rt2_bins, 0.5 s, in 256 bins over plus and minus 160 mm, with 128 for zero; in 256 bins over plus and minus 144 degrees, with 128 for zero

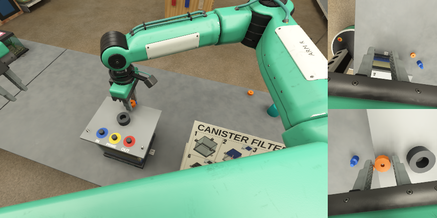R 465 38 199, -1 -1 -100, -90 43 0, 35. L 471 331 318, -1 0 -100, 88 -48 -1, 28. Base. Camera 125 -12 638, 55 -11 -83, -19 -98 0

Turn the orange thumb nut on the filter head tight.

0 128 127 127 128 128 139 173 128 128 128 128 128 128 190 128 128 128
